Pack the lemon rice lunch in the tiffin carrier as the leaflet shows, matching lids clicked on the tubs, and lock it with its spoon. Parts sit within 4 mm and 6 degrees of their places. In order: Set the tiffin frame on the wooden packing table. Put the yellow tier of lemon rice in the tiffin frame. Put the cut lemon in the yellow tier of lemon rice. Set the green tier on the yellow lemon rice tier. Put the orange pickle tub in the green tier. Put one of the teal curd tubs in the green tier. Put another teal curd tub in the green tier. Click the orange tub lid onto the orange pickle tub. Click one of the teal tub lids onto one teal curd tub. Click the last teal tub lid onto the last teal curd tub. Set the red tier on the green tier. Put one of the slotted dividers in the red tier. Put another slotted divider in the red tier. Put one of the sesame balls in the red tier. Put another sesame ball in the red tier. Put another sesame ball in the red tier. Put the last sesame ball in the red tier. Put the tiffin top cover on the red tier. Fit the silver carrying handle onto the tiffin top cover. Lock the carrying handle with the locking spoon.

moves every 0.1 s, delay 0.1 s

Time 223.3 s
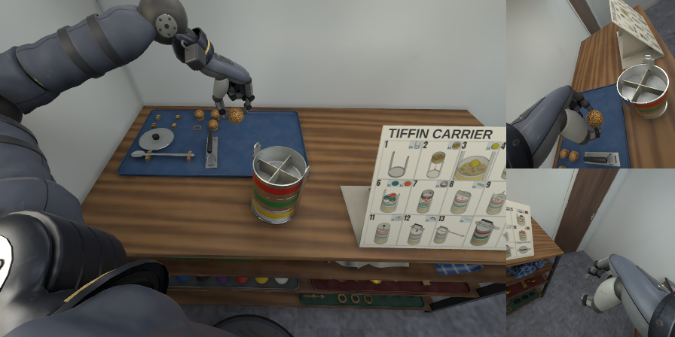C549 R640555197519594530585470543026t515526624i524567625m506567625r490540566l479539559e591589144 L493575358499600500409500458020t515477625i515429626m506456566r490459560l478459554e398546323 E530549

L534497458499506499500
L534503458499506500500
L533508459500505500500e524489516
L529516464500505500500e523494515
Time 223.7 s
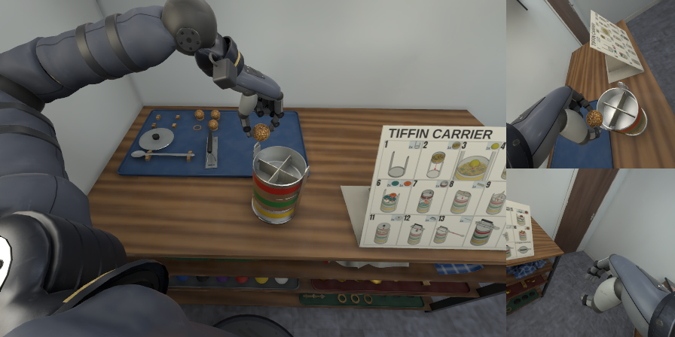C549 R640555197519594530585470543026t515526624i524567625m506567625r490540566l479539559e591589144 L508574340500600500406500467020t515477625i515429626m506456566r490459560l478459554e407544329 E530549

L523521471500504500500e520499513
L514523482499502499500
L506519492499501499500
L501511497
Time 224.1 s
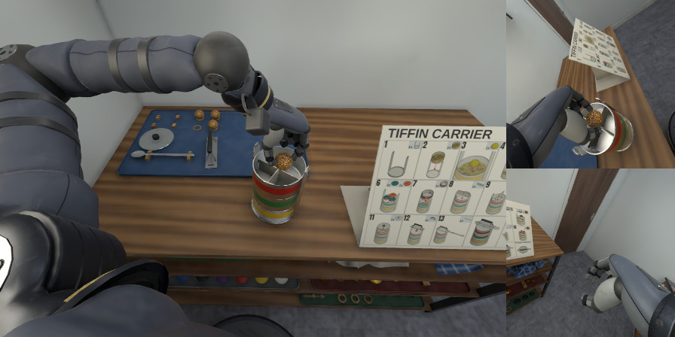C549 R640556197518594530585470543026t515526624i524567625m506567625r490540566l479539559e591589144 L518583327500600500404500472020t515477625i515429626m506456566r490459560l478459554e415543335 E530549

hold
hold
hold
hold
hold
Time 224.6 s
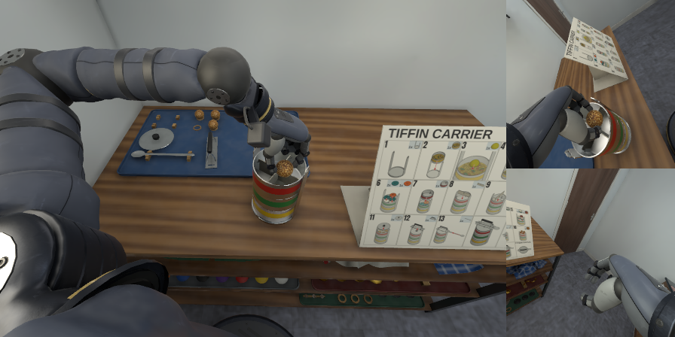C549 R640555197519594530585470543026t515526624i524567625m506567625r490540566l479539559e591589144 L518585326500600500404500472020t515477625i515429626m506456566r490459560l478459554e415544335 E530549

hold
L500505501
L500511501501501500500
L500515500
L500516500
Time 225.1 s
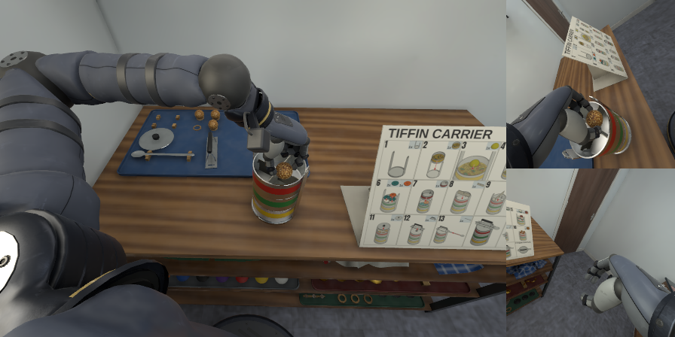C549 R640555197519594530585470543026t515526624i524567625m506567625r490540566l479539559e591589144 L518588327500600501404500473020t515477625i515429626m506456566r490459560l478459554e415545335 E530549

L500514500
L500511500t499493499r500499499
L500506500
hold
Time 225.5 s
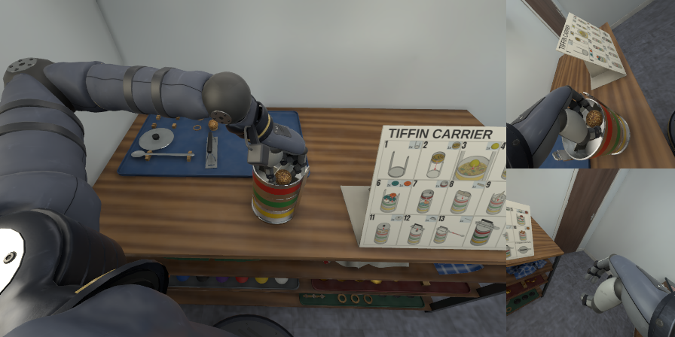C549 R640555197519594530585470543026t515526624i524567625m506567625r490540566l479539559e591589144 L518593327500600501404500473020t515477625i515429626m506456566r490458559l478459554e415547335 E530549

hold
hold
Lt501497499i501504499
Lt501500500i500501500
Lt500502500i500498500
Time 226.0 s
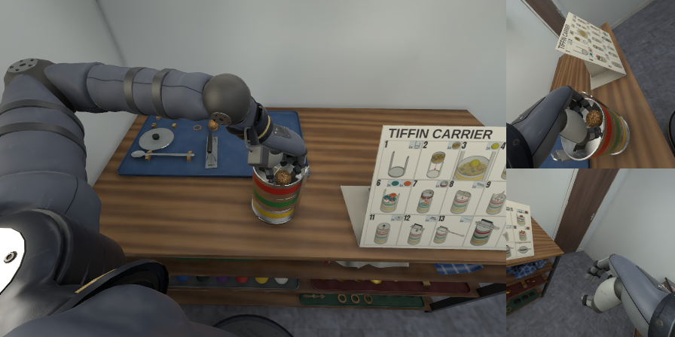C549 R640555197519594530585470543026t515526624i524567625m506567625r490540566l479539559e591589144 L518593327500600501404500473021t515478625i515429626m506456566r490458559l478459554e415547335 E530549

Lt500502500i500497500
Lt500503500i500496500
Lt500502500i500498500m500500502r500500502l500500501
Lt500501500m500500505r500502503l501502503
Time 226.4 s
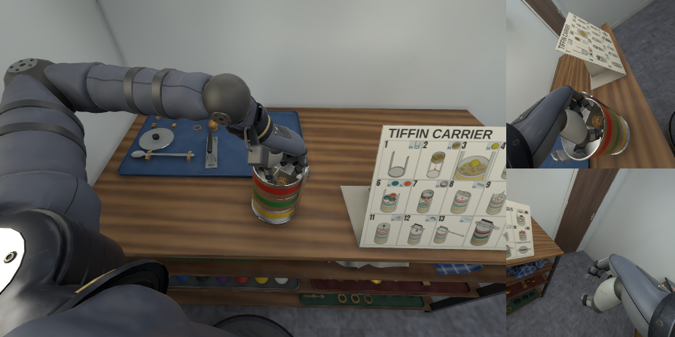C549 R640555197519594530585470543026t515526624i524567625m506567625r490540566l479539559e591589144 L518593327500600501404500473025t515480625i515426626m506456566r490458559l478459554e415547335 E530549

Li500501500m500500506r500502504l501501504
Lm500500505r500502503l501501504
Lt500499500m500500503r500500502l500500502
Lr500500502l500500502
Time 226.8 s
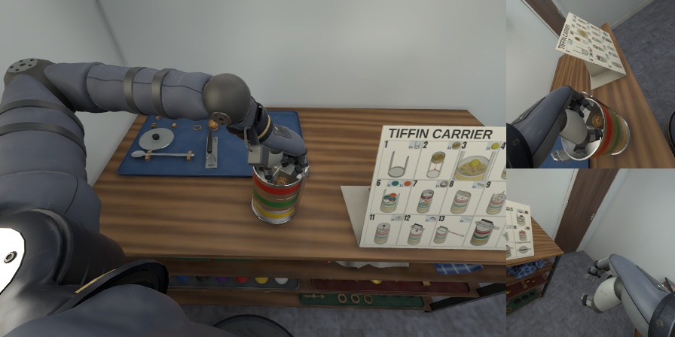C549 R640555197519594530585470543026t515526624i524567625m506567625r490540566l479539559e591589144 L518593327500600501404500473025t514481625i515426626m506456573r490460563l479461558e415547335 E530549

Lm500500501r500500502
Lr500500502
L500496500
L500489500
L499480502
L497472505500499500500
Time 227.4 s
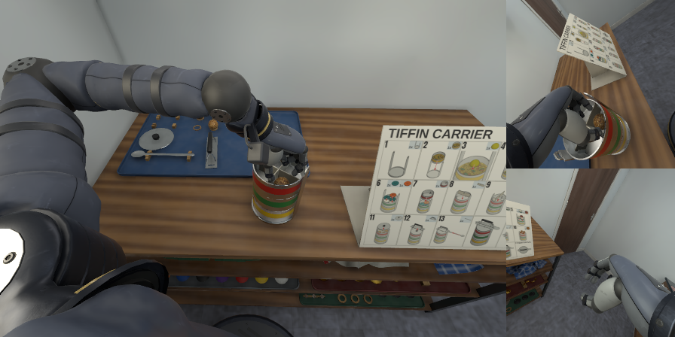C549 R640555197519594530585470543026t515526624i524567625m506567625r490540566l479539559e591589143 L518590327500600501404500473024t515480625i515426626m506456574r490460566l479461560e415546335 E530549

L492470514500497501500
L484477526501494501500e487493491
L478487537502491501500e481497488
L474496543502490501500
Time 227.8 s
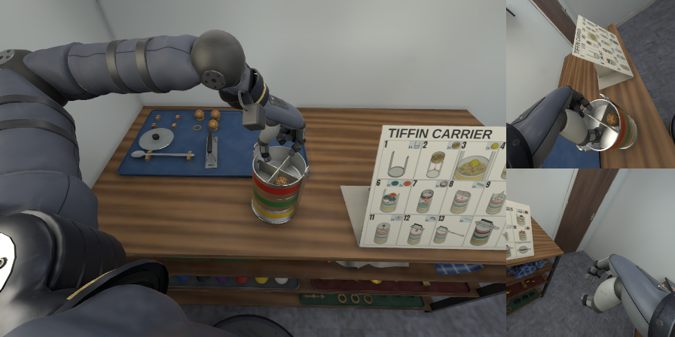C549 R640556197518594530585470543026t515526624i524567625m506567625r490540566l479539559e591589144 L514580333500600501405500468024t515480625i515426626m506456574r490460566l479461560e412543333 E530549

L473504546502489501500
L473509546502489501500
L474512545503490501500
L474514545503490502500
